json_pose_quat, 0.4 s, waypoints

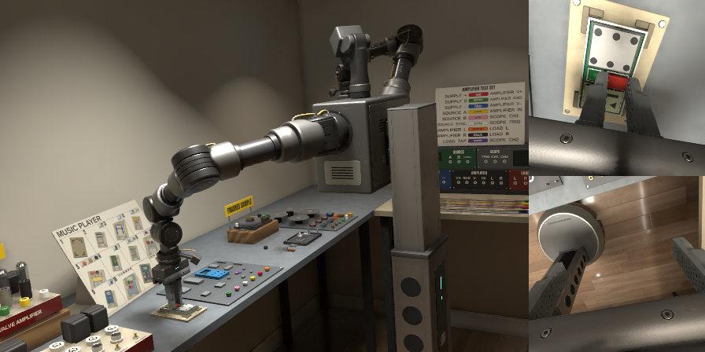R 305 -465 436, 0 0 -100, 0 -100 0, 110. L 431 534 32, 0 0 -100, -4 100 0, 19. Base. Camera -642 1603 623, 55 -82 -16, -83 -55 -9
{"right": {"position": [0.305, -0.465, 0.436], "rotation": [0.000, -1.000, 0.000, 0.000], "gripper": 0.110}, "left": {"position": [0.431, 0.534, 0.032], "rotation": [0.001, 0.020, -1.000, 0.002], "gripper": 0.019}, "base": [0.000, 0.000, 0.000]}

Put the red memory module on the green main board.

{"left": {"position": [0.431, 0.534, 0.024], "gripper": 0.016}}
